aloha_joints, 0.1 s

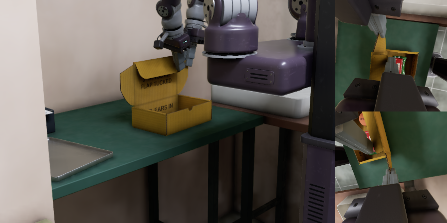R joints 4 44 9 87 21 43 -108, 523 -164 181, 1 24 -97, 100 -2 0, 2. L joints -26 39 15 91 44 24 -106, 483 -84 184, 14 -38 -92, -99 2 -16, 0. Torso joints 776. Base. Camera -617 1068 443, 69 -68 -26, -71 -71 -1
[-0.450, 0.672, 0.257, 1.597, 0.763, 0.412, -1.845, 0.00, 0.062, 0.764, 0.156, 1.512, 0.362, 0.748, -1.882, 0.02, 0.776, 0.000, 0.000, 0.000]

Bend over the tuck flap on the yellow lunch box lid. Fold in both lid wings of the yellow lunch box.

[-0.461, 0.623, 0.253, 1.643, 0.747, 0.416, -1.812, 0.00, 0.063, 0.761, 0.156, 1.514, 0.364, 0.750, -1.883, 0.03, 0.776, 0.000, 0.000, 0.000]
